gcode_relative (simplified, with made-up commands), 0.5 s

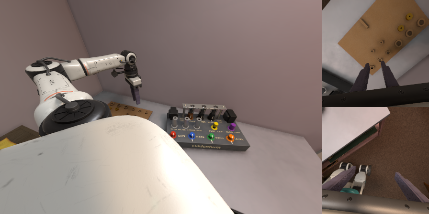R 330 -260 1092, 0 0 -100, 0 -100 0, 128. L 233 638 926, 1 0 -100, -12 99 -1, 37. Base. Head 62 40. Camera 110 75 1336, 36 68 -64, 88 -47 0

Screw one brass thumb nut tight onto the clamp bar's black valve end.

T2 G91 G1 X-85.8 Y74.5 Z-30.3 A0.2 B0.0 C9.4 S36.8
